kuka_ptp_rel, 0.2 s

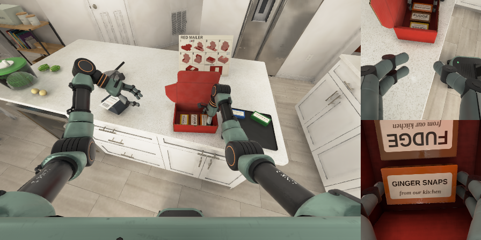R joints 42 -5 55 6 -96 8, 628 -153 21, 1 17 -99, 100 -7 0, 106, tips 0 -62 145, 12 60 146, -12 61 146. L joints 45 18 71 63 -110 15, 613 212 212, 4 -71 -71, -100 -4 -2, 37, tips 0 28 145, 12 -26 147, -12 -26 146. Torso joints 828. Base. Head 0 52. Camera 131 1 668, 61 0 -79, 0 -100 0

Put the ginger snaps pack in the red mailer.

R: PTP_REL {A1 0.10, A2 0.03, A3 0.30, A4 0.03, A5 -0.40, A6 0.03}
L: GRIP(36.6)
